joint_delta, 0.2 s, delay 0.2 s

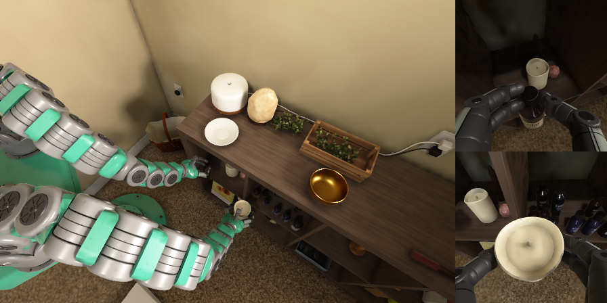R joints 27 25 13 25 -82 -14 94, 655 -406 175, 67 35 -66, 45 -89 0, 70, tips 0 -46 145, 12 42 146, -12 42 146. L joints -29 23 -24 24 98 -11 66, 619 -145 229, 74 11 -67, 6 -99 -10, 15, tips 0 16 145, 12 -17 147, -12 -16 146. Camera 487 -600 1127, 25 45 -86, 85 -53 -2

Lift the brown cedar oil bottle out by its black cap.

R500500500500500500499485t500519498i500485498m500484498 L426458549521493540403486t500484493i500515495m500512496
